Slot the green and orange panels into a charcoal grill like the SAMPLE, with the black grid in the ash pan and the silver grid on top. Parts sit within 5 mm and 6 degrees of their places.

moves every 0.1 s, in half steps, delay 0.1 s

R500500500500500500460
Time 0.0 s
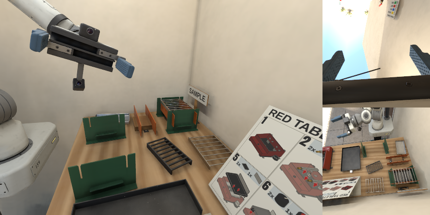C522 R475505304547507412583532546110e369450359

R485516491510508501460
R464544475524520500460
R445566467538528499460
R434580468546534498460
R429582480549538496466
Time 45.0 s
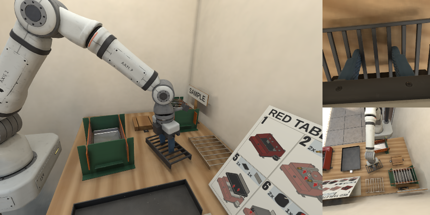C522 R509590373512599507552500415049e422484364

R438408501500506500500
R426418500500508500500
R414428501500508500500
R401448504500510500500
R393466503500512502500
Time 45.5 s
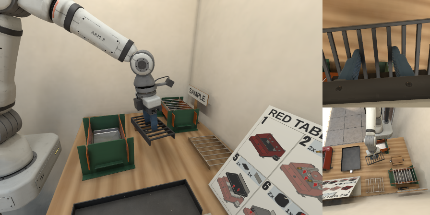C522 R492569374513599507547500412049e399472363

R389482503500512502500
R389492503500512500500
R391500503500512500500
R397506503500510502500
R419514503500506502500
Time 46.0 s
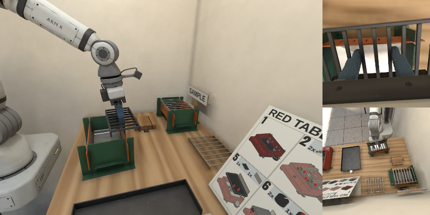C522 R464564375514599505537500407049e372466361

R446518501
R474512500
hold
R498498500
hold
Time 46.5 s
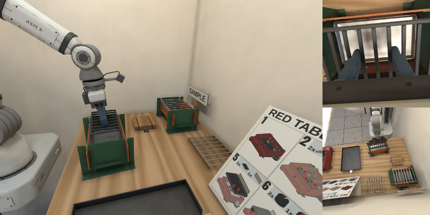C522 R451568375513599505534500406049e362465359

R498500500
R500508500
R500520502500502500500
R500532502
R500540500
R500542500
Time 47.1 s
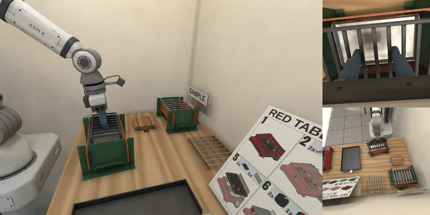C522 R451572375513599504534500406049e365465360

R500542500
R498542500
R498542500
R498536500
R500528500
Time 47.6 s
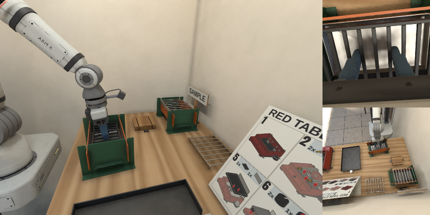C522 R451584375513599504534500406049e373466361

R500520500
R500514500
R500506500
hold
hold
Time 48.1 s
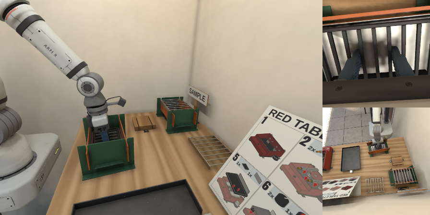C522 R451589375513599505533500406049e377466362

R500498500
hold
hold
hold
R500500500500500500510
R500500500500500500506
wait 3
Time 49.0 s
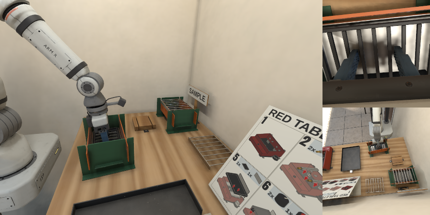C522 R451590375513599505534500406055e377466362

hold
R500498500
R500482500
R498462498
R498436498
R498418498
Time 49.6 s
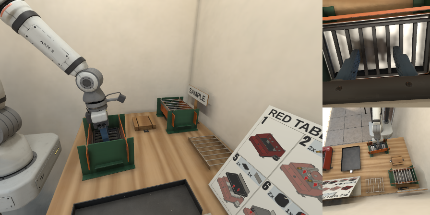C522 R451584375513599505534500406055e374466361

R524422502500500498500
R556442505502502496487
R590472508502502494500
R608496507503504492500
R614508508503504492500
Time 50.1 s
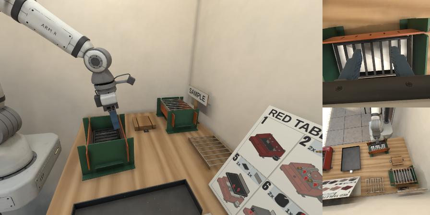C522 R464570376516598506533500406044e372466361

R616512508503504492500
R618510508503504490500
R618510508503504490500
R616510508503504490500
R616512508503504490500
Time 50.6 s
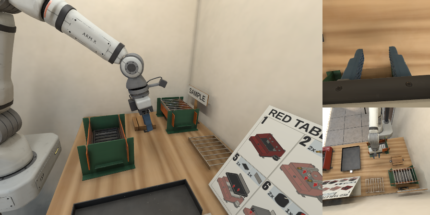C522 R494572378523597507529500404042e396471364

R616512508503504490500
R618512508503502490500
R616514508503502488500
R614520508503504488500
R612530507503504490500
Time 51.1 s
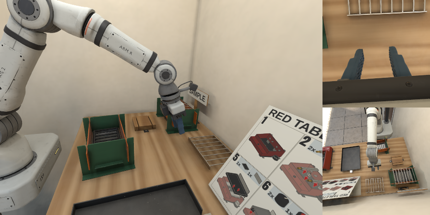C522 R524576380531595509527500404042e419481366

R610540507503504490500
R602552507503504490500
R594558508503502492500
R578554507501502492500
R560544505501502494500
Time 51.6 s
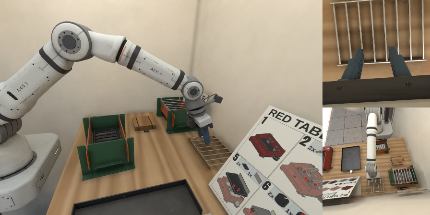C522 R550588382537592510524501403042e439500367

R534522503
hold
R502500500
R498500500500500498500
hold
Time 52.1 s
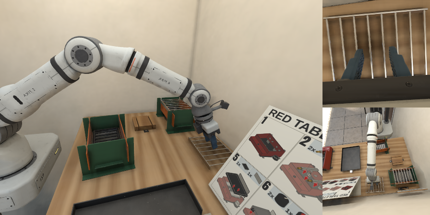C522 R557592382539592510523500403042e446508368

hold
hold
hold
R502510500
R506520501502502500500
R508524501
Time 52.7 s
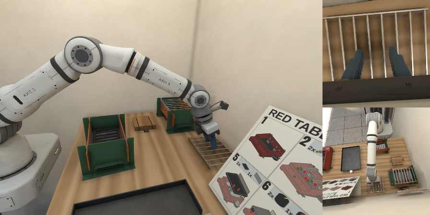C522 R557594382539591510523500403042e446508368

R506520501
R504518502
R504518502
R504512500
hold
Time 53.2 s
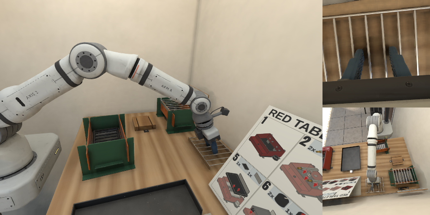C522 R558599383539591510523501403042e448511368

hold
R498500500500500500460
R500500500500500500460
R500498500500500500460
R500498500500500500463
hold
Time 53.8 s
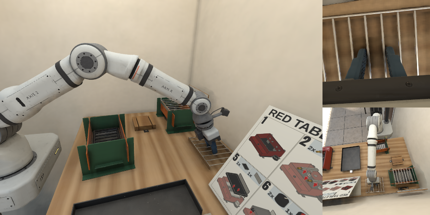C522 R559599382539591510523501403030e449512368

hold
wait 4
R494474499
R484448499
R454432494500498500500
R423434487
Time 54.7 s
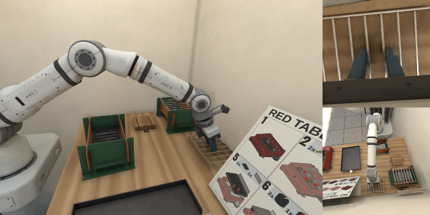C522 R557595382539591510522501403030e447509368

R405438484502498500500
R397440483
R397444483
R397444483500498502500
R397446483502496502500
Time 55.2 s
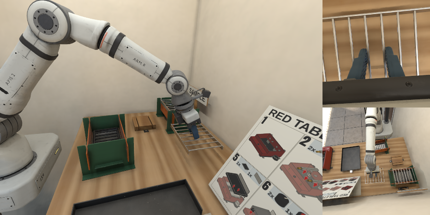C522 R534579379539591512524502403030e426487365

R395448483
R391454481502498500500
R389460483
R387472482500498502500
R387480482500496502500
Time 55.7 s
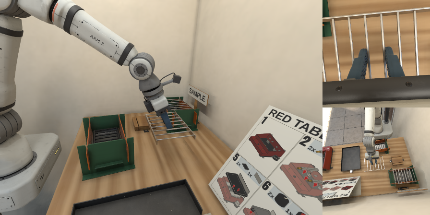C522 R507567375539591514526503403030e400472362

R385490482502496502500
R383494484
R382498492502496502500
R383498502504494502500
R388500517506492502500
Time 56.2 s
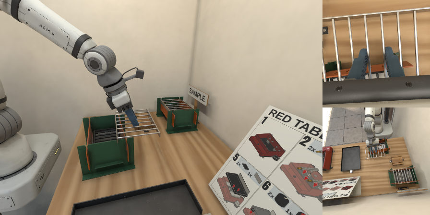C522 R477564371538591516529505404030e373466360

R395502527506490502500
R416506523
R439508509502496502500
R468506501
hold
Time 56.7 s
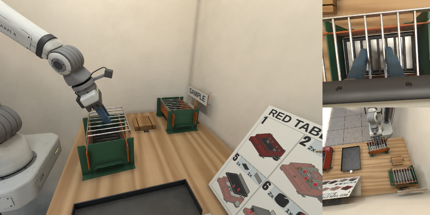C522 R453565375536591521534508406030e351466359

hold
hold
R500502500
R500510502
R500516502
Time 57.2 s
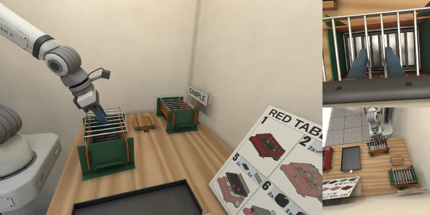C522 R452566375535591521534509406030e350466359

R500518498
R500516496
R500516496
R500518498498500498500
R500518498494500498500
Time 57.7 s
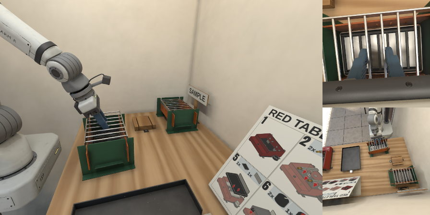C522 R452571375535591521534509406030e353466359

R500516500490500497500
R498516502490500497500
R498514502494500498500
R500510502498500498500
R500504500
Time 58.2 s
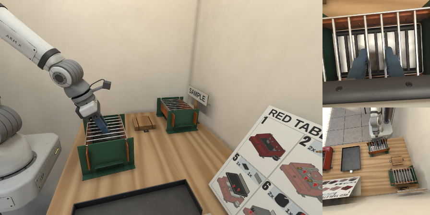C522 R452576375537591515534502406030e356466359

R500502500
hold
hold
R500498500
hold
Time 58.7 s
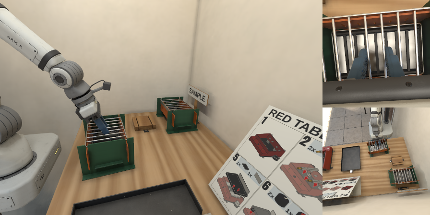C522 R452576375538591515534501406030e356466359

hold
hold
R500500500500500500511
hold
hold
hold
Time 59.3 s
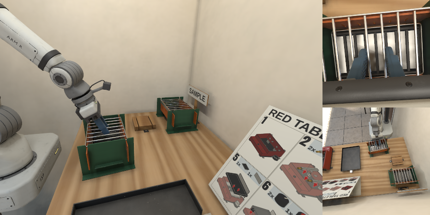C522 R452576375538591515534501406035e356466359

hold
hold
R498492500
R496472500
R488450497
R472434494
